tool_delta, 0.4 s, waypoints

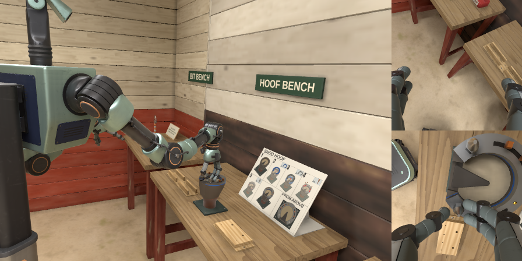R 92 494 1162, 0 100 0, 78 0 62, 18, tips 0 -18 145, 12 17 147, -12 17 146. L -455 395 1394, 33 75 58, 95 -25 -21, 126, tips 0 75 145, 12 -74 147, -12 -74 147. Base. Camera 675, 1 22 97, 100 -4 0

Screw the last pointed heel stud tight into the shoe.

R498501500501500397501t500500499i500500500m500500500 L500500500500500500499t500500500i500501500m500501500 B500500500
